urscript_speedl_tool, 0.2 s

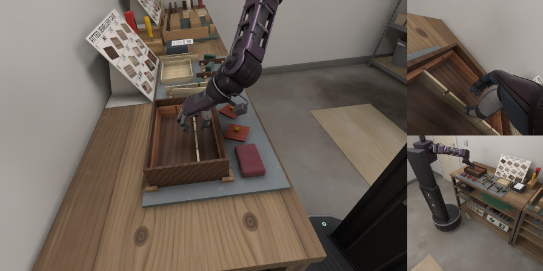R -50 367 430, -13 98 13, -99 -12 -5, 29, tips 12 19 105, 20 60 105, 5 60 105, -8 34 55, -18 33 50. Base. Camera 1319, -5 68 73, 100 7 0

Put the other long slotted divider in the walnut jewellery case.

speedl(in_tool([-0.008, 0.003, -0.048, 0.00, 0.00, 0.00]), a=5)
rq_move(165)
set_thumb([0.000, 0.000, 0.000])
set_index([0.000, 0.000, 0.000])
set_middle([0.000, 0.000, 0.000])
set_ring([0.000, 0.000, 0.000])
set_little([0.000, 0.000, 0.000])
set_base([0.000, 0.000, 0.00])
